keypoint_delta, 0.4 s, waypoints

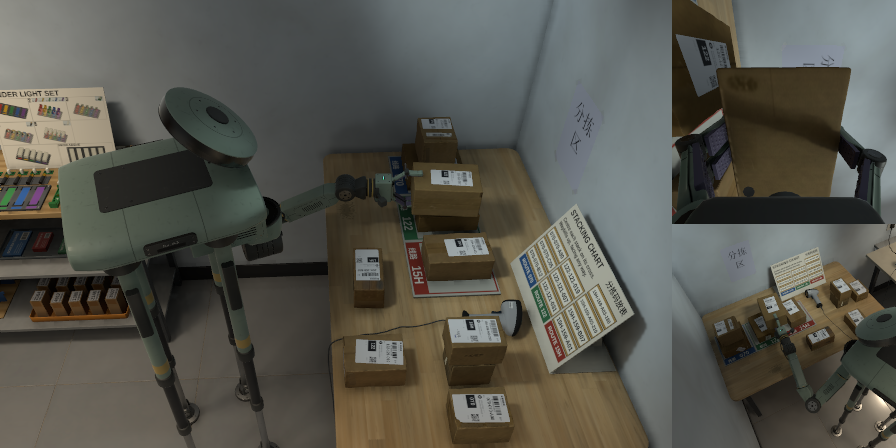R 269 1234 1470, 100 -2 -3, -2 -100 0, 108. Base. Camera 1438, 0 69 73, 100 1 0

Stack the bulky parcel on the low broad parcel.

R482534557500491525498502524 B500500500
